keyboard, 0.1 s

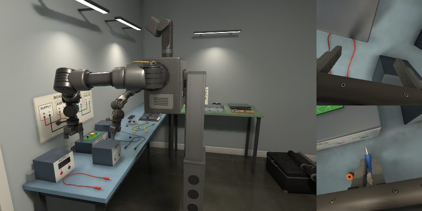R -369 586 1397, -29 96 7, 23 -1 97, 11. L -497 469 1040, 0 100 0, 24 0 97, 110. Base. Camera 630, 0 22 97, 100 1 0

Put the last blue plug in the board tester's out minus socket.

R> a4 w2 x11
